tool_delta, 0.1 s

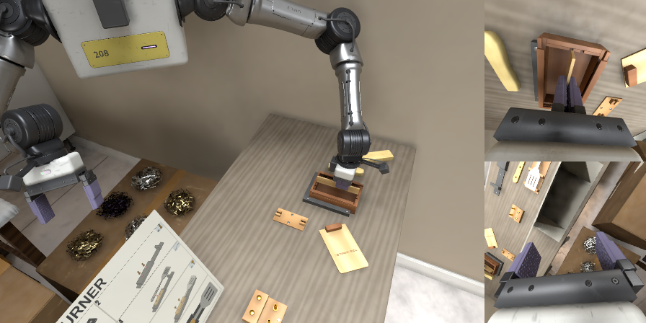R -377 474 379, 21 87 -45, -97 12 -21, 94. L 268 747 647, 0 100 0, -46 0 -89, 3. Base. Camera 811, -5 69 72, 100 7 0

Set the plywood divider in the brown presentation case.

R500500500 L500500512500500500497 B500500500
